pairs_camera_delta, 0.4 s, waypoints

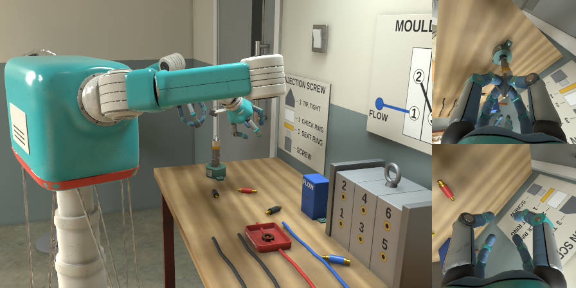R 116 -46 1359, 49 57 65, 75 -66 1, 48, tips 0 -31 123, 30 0 123, 0 31 123, -31 0 123. L -66 -76 1504, 39 91 15, -5 -14 99, 14, tips 0 13 120, 14 0 120, 0 -14 120, -14 0 120. Base. Camera 520, 0 -96 -27

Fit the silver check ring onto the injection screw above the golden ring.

R: position x=+29 y=+6 z=-31 rotation rx=+7.5 ry=+2.2 rz=-7.9 grip=+1 thumb thumb_x=+0 thumb_y=+0 thumb_z=+0 index index_x=+0 index_y=+0 index_z=+0 middle middle_x=+0 middle_y=+0 middle_z=+0 ring ring_x=+0 ring_y=+0 ring_z=+0 | L: position x=+45 y=-5 z=-16 rotation rx=+3.8 ry=-4.2 rz=+15.3 grip=-14 thumb thumb_x=+0 thumb_y=-22 thumb_z=-16 index index_x=-28 index_y=+6 index_z=-21 middle middle_x=+2 middle_y=+26 middle_z=-19 ring ring_x=+28 ring_y=+6 ring_z=-21
